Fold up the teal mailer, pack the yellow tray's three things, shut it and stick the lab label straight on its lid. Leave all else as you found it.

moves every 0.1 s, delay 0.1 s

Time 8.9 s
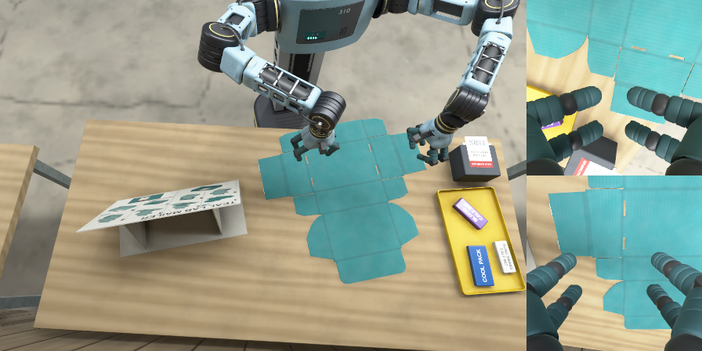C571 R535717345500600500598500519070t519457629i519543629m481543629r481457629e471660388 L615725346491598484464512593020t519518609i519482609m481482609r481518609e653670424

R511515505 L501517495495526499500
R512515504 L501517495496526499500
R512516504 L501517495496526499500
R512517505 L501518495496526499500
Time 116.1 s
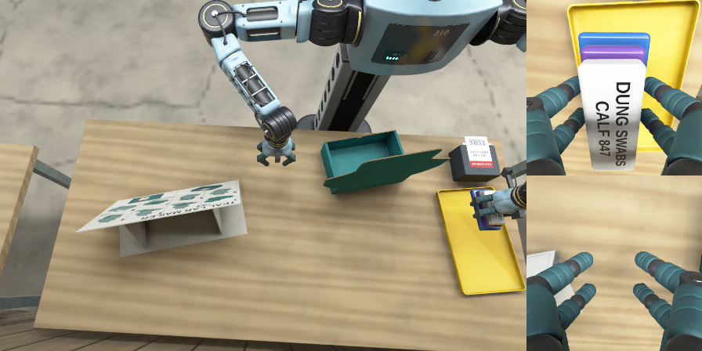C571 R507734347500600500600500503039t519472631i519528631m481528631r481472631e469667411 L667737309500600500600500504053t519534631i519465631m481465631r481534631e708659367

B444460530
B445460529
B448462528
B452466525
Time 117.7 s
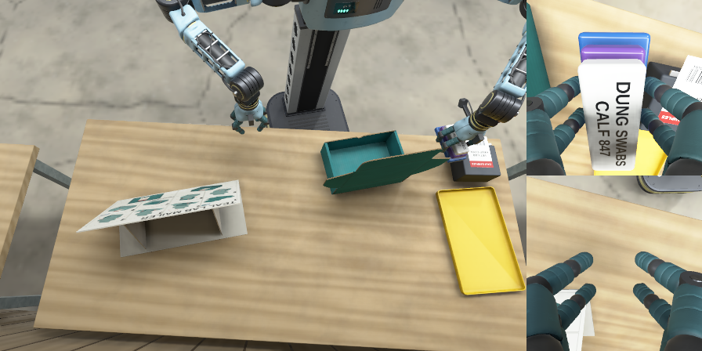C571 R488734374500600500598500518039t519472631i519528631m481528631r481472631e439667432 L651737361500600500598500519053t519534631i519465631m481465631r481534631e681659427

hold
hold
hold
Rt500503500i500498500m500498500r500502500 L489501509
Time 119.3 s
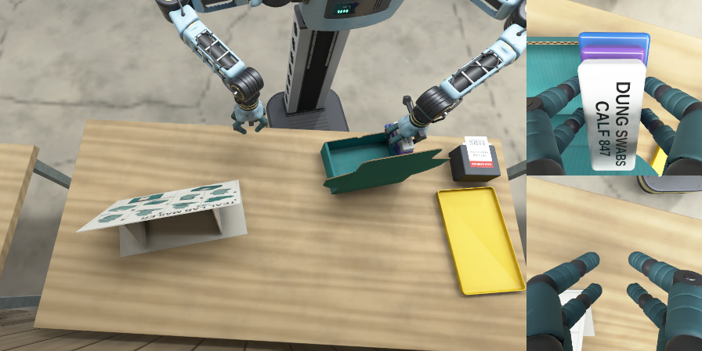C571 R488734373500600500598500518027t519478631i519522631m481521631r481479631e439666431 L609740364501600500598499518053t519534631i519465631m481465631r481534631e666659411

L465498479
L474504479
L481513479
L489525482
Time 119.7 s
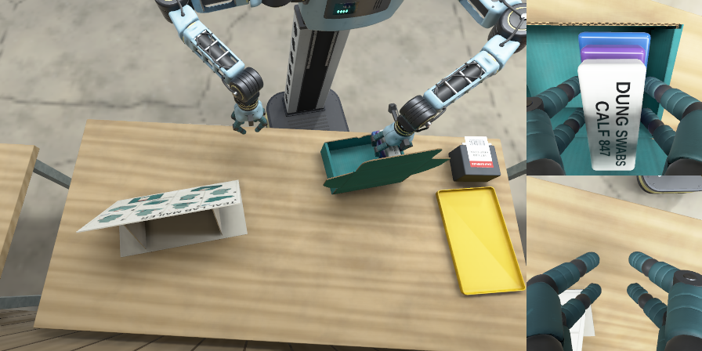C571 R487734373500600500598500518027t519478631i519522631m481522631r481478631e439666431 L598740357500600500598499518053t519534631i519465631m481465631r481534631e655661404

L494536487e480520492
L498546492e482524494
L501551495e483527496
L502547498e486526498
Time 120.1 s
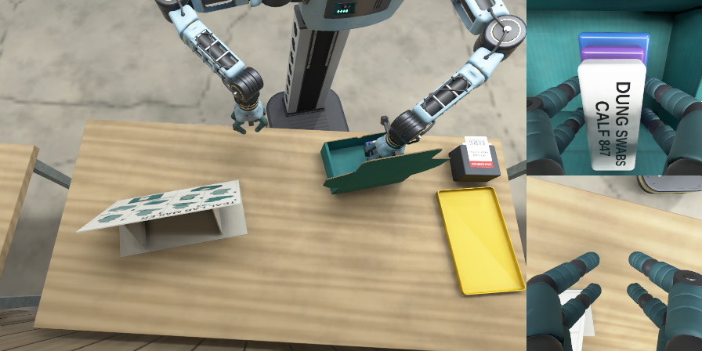C571 R488734373500600500598500518027t519478631i519522631m481522631r481478631e439666431 L596749352500600501598500518053t519534631i519465631m481465631r481534631e649667401

L502538500
L502527501
R502499501 L502519501
R508499499 L501512501
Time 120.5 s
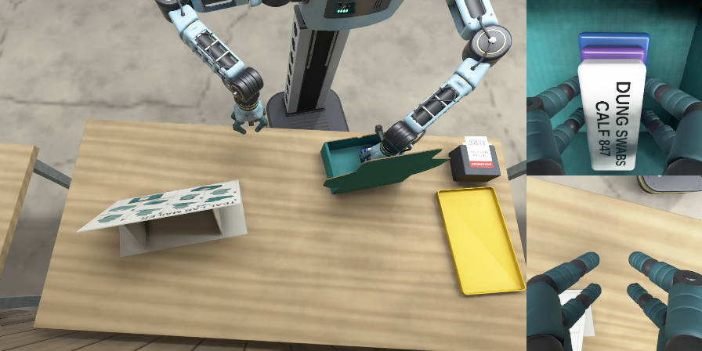C571 R488734373500600500598500518027t519478631i519522631m481522631r481478631e439666431 L596763352500600500598500518053t519534631i519465631m481465631r481534631e645674400

R516499495500499500500 L501509501t500491499i500515498m500515498r500485498
R529499490500499499500 Lt500497500i500505500m500505500r500495500
R542499485500498499500 L501502501t500501500i500499500m500499500r500501500
R555499480500497498500 Lt500503500i500497500m500497500r500503500
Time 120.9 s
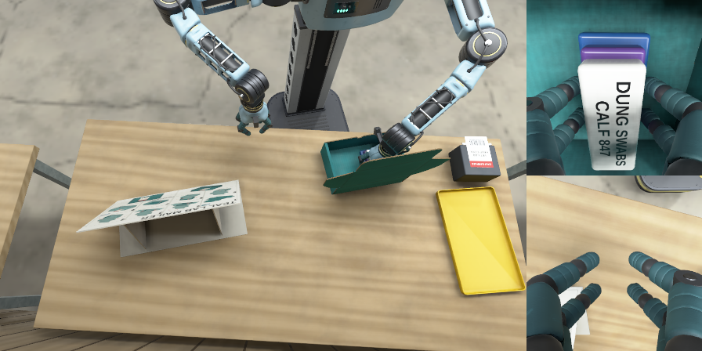C571 R491734372500600500598500518027t519478631i519522631m481522631r481478631e440665427 L596766352500600500598500518054t519534631i519465631m481465631r481534631e644676400

R565499476500496498500e530478431 L501499501t500505500i500495500m500495500r500505500
R573499473500496497500e542477426 L501489501t500506500i500494500m500494500r500506500
R578499471500495497500 L501476502t500504500i500497500m500497500r500504500
R580498470500495496500 L502461503e512478500
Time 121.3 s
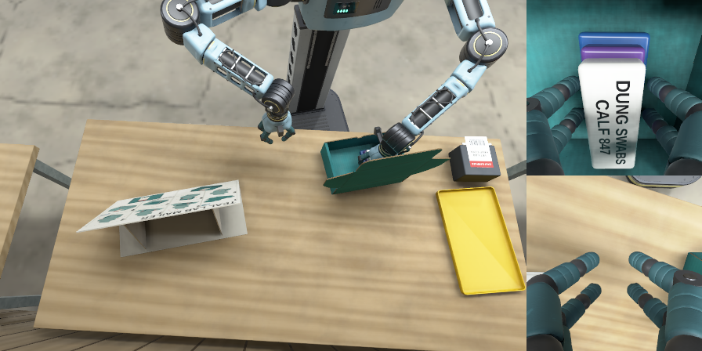C571 R512734364502600501597498522027t519478631i519522631m481522631r481478631e448659407 L596765352500600500598500518065t519540631i519459631m481460631r481540631e644676400

R580498470500494496500 L504450504t500493500i500506500m500506500r500494500e514470501
R576498471499493495500 L508443506t500487500i500512500m500512500r500488500
R570498472499492494500 L514442509500503502500t500488500m500512500r500488500
R560498476499492494500 L528445514499509505500t500488500i500512500m500512500r500488500
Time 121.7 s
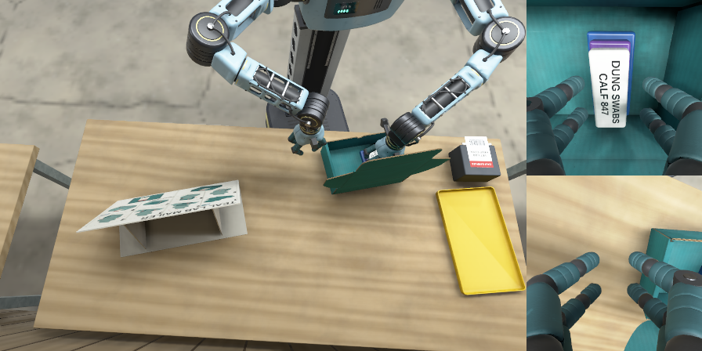C571 R532734356504600502596495527027t519478631i519522631m481522631r481478631e465654388 L597753352500600499598500518055t519535631i519464631m481464631r481536631e649668401

R548498479499491494500 L541449518498516509500t500499500i500503500m500502500r500498500
R531497483499490493500 L551457518496522512500t500495499i500509498m500509498r500491498
R514495487498487491500 L556464516495525513500t500499500i500502499m500502499r500498499
R495490489496483488500 L557471514492526514500t500494499i500509498m500509498r500491498
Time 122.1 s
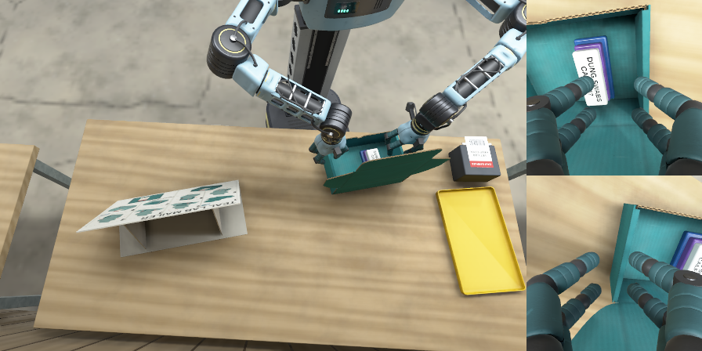C571 R549733349510599502593490536027t519478631i519522631m481522631r481478631e478655380 L606737356493600498600508506037t519526631i519473631m481473631r481527631e664660409

R480485490493478484500 L557475511488527514500t500497501i500502501m500502501r500498501e548499556
R469481490490473481500 L554479509484528514500t500497499i500505499m500505499r500495499
R464479490487469478500 L551482507481530514500t500501501i500499501m500498501r500502501
R464481487484466478500 L546485503478532514500t500500501m500499501r500501501
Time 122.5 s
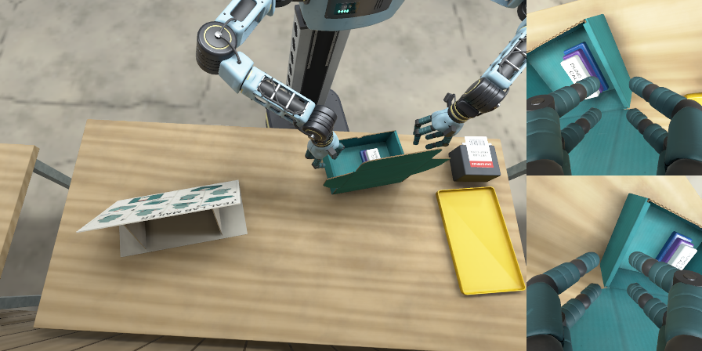C571 R545729345527596500578478559027t519478631i519522631m481522631r481478631e470657385 L625728360474596490593522472026t519521630i519479630m481479630r481521630e680660426

R467484482481464477500e465512531 L542487497475534513500t500501501
R473487473477463476500e476513522 L538490486471536513500
R479491465473463475500 L534492475466536514500
R488495462471471473500 L524496468464529515500
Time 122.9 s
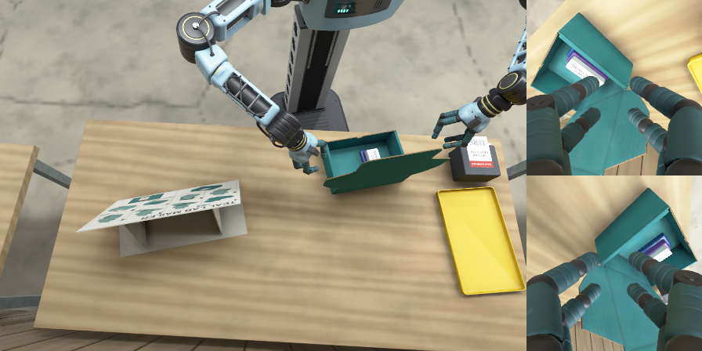C571 R536724339550586498544477586027t519478631i519522631m481522631r481478631e457661394 L637724358454586479573523436028t519522631i519478631m481478631r481522631e687663440

R498500463471482471500 L515500466463519517500
R507504468474493472500 L504504468466508517500
R512507475479500474500 L497507473471500516500
R510506484485503482500 L495506482480497512500
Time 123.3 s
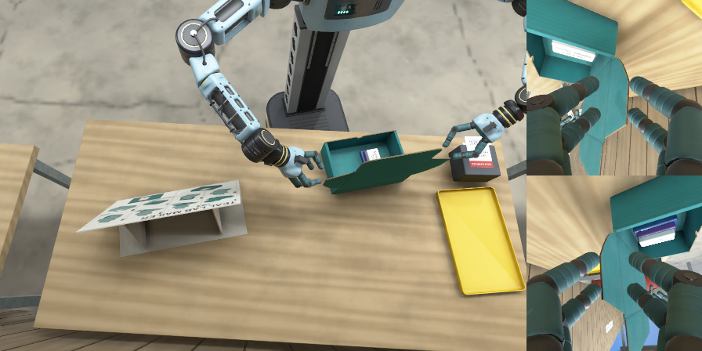C571 R536723328572569491521491597027t519478631i519522631m481522631r481478631e455668397 L641723349436569465555509417029t519522631i519478631m481478631r481522631e688669443

L496504490
L498502496
hold
hold
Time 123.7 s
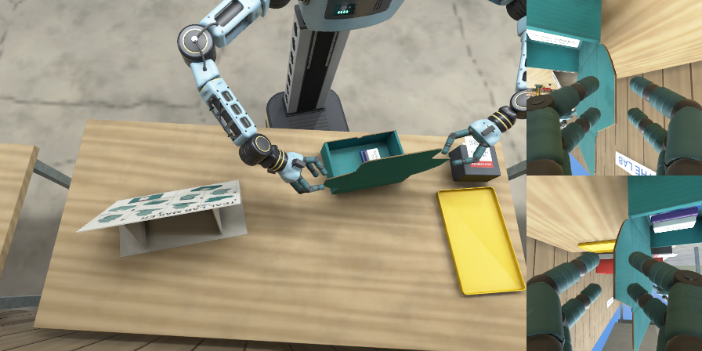C571 R538724324581555481523500597027t519478631i519522631m481522631r481478631e455673398 L640725343431555453557500418029t519522631i519478631m481478631r481522631e687674443

R501500501
R502501501 L497500501
R512507502e507512496 L489506498e496509495
R521513502t500505500i500495500m500495500r500505500e512519493 L480513495t500494500i500505500m500506500r500495500e493515491
R528518502 L474518492e490519487
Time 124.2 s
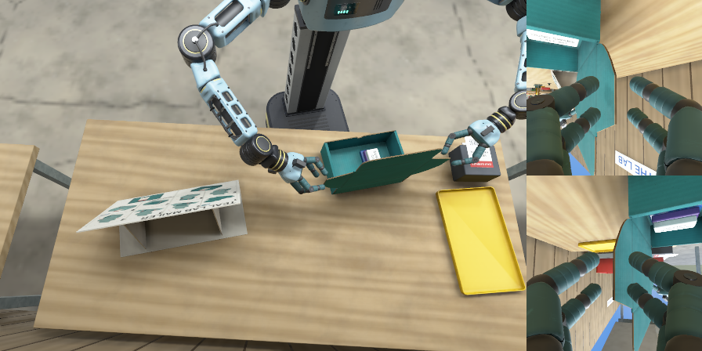C571 R539725324581555481523500597027t519478631i519522631m481522631r481478631e456674398 L640725343431554452557500418029t519522631i519478631m481478631r481522631e687675443

R528519502t500505500i500495500m500495500r500505500 L473518492t500494500i500505500m500506500r500495500e490516486
R521514502t500505500i500495500m500495500r500505500 L479513494t500494500i500505500m500506500r500495500
R513508503t500505500i500495500m500495500r500505500 L487508499500499500500t500494500i500505500m500506500r500495500
R506503505500501499500t500505500i500495500m500495500r500505500 L493503502499498499500t500494500i500505500m500506500r500495500
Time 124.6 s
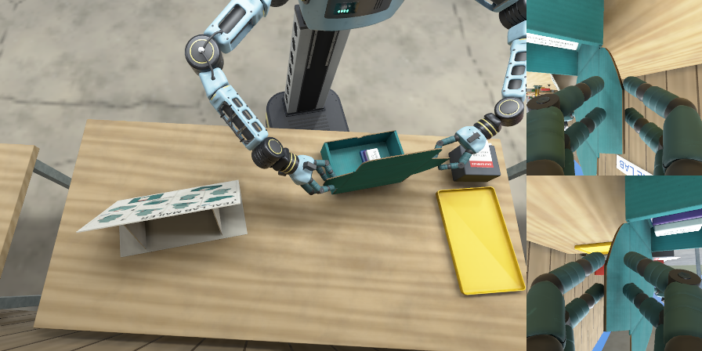C571 R547730324582555481523500597016t519484631i519516631m481516631r481483631e460679395 L632730340431554453557500418016t519515631i519483631m481484631r481517631e684679439

R502500507t500506500i500495500m500495500r500505500 L496501505t500499500i500505500m500501500r500495500
R500499509500502500500t500500499i500495500m500499500r500505500 L497500508500498500500i500505500r500495500
R500499511500502500500t500499499i500495500m500501500r500505500 L495500510500498500500i500505500r500495500
R501499513500502500500i500495500r500505500 L494499513i500505500r500495500
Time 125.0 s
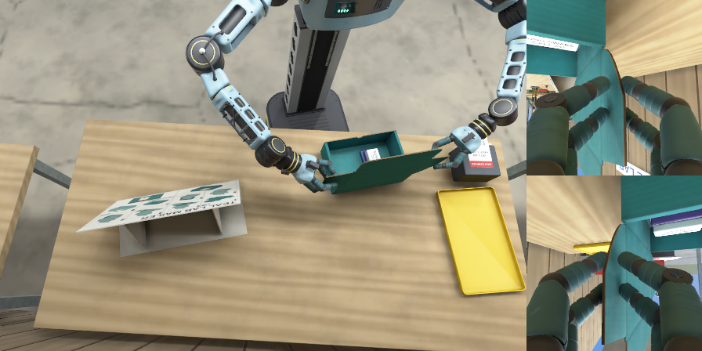C571 R549731325582554480524500597006t519488632i519511631m481512631r481488631e459679396 L631731341432554451558499419008t519513632i519488631m481487632r481512631e685680440

R501499515500503500500i500495500r500505500 L493499514500497500500i500505500r500495500
R502500516500507500500t500508497i500490495m500488495r500510495 L492499514500493500500t500494498i500505498m500507498r500495498
R503500515500511500500t500516493i500481488m500476488r500520488 L492500513500489500500t500486494i500515492m500518492r500485492
R504500514500516500500t500521489i500475481m500469481r500526481 L492500511500484500500t500483492i500519488m500524488r500480488
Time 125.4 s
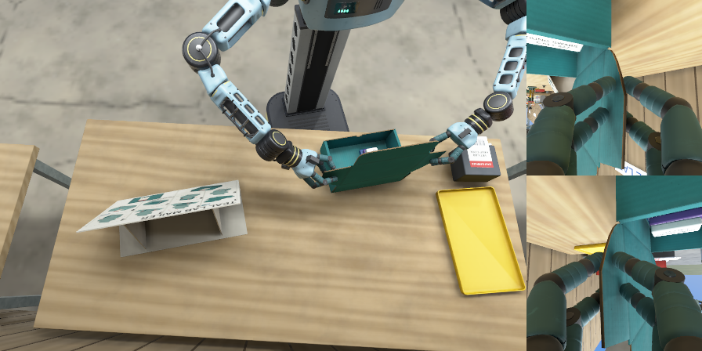C571 R549731329581554477527500596001t519487631i519504630m481512631r481495631e457678398 L629731345434555449561500421003t519513632i519495631m481487631r481506631e686678443

R504500511500519500500t500519490i500477483m500471483 L492500509500481500500t500483491i500520487m500525486r500479486
R505499511500520500500i500477485m500473484 L492499508500480500500t500482491i500522486m500526485r500476484
R506499510501517499500t500518491 L491499507500482501500t500480490i500524484m500528483r500474482
R507499509501515498500 L491499506500485502500t500481490
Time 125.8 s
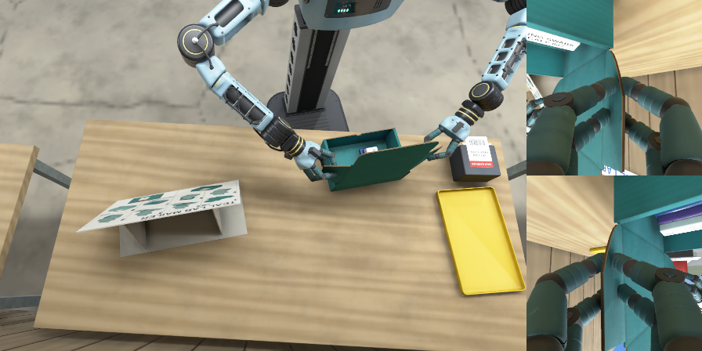C571 R549732332576555465542501591000t518489630i519502628m481509630r481496630e454673399 L627732347443555439572499431000t519510630i519497629m481490630r481504630e688674446

R507499508500514499500 L491499505500486502500
R508499508500516500500 L490499505500484501500
R509499508499521500500 L488499504499480500500
R510499508499524500500i500477484m500476485 L487499503499476500500
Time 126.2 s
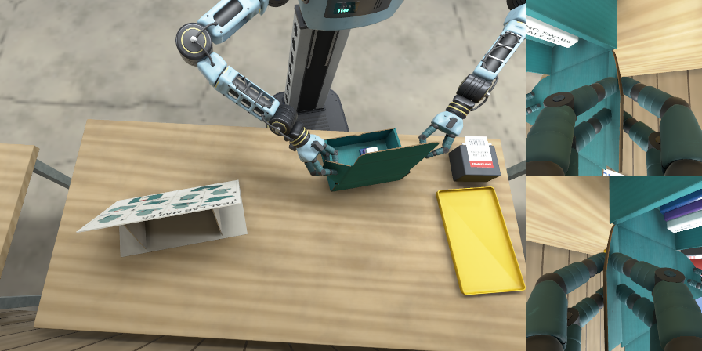C571 R551732335568555452558500582000t519490629i519503629m481507629r481494630e453675401 L625732349455555430584500446000t519510630i519497629m481492630r481505630e688674448

R512498507499527499500 L487498502498473500500i500524483m500525484
R512498506498527499500 L487498501498472500500
R513498506498527499500 L486498501498473500500
R513498507498527499500 L485498501498473500500
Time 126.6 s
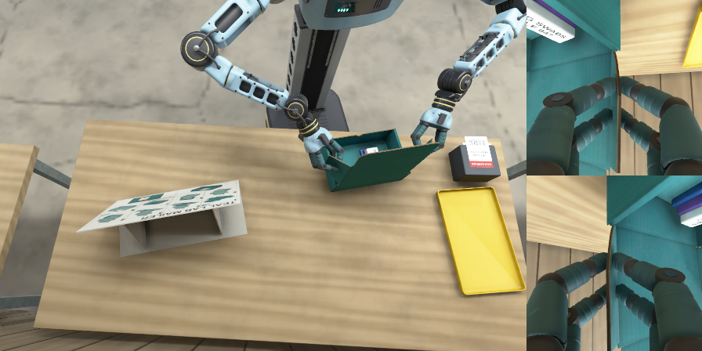C571 R553732337554556437577500564000t519491629i519503629m481507629r481494630e455685403 L622732350474556421595500468000t519509630i519496629m481493630r481506630e686683449

R514498507498526499500 L485498502498474500500
R514499508498526499500t500516492i500475483m500477486e536532486 L485499502497474500500e474533475
R514500508497526499500 L485499503497474500500
R514501509495526499500 L484501503495475499500i500526482m500523485
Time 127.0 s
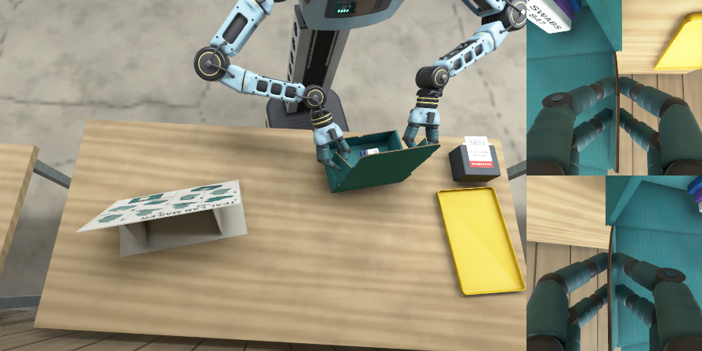C571 R556732338535554424591499541000t519491629i519504629m481506629r481493630e463694400 L619732350496554416600500496000t519508630i519495629m481493629r481506630e680693444

R514502510493525499500 L484502504493475499500
R511505511489521498500 L486505506489479499500
R508508513485516496500m500479487 L488508509485484498500t500484492i500526483m500523486r500472481
R504512515481510496500 L491512512481490497500
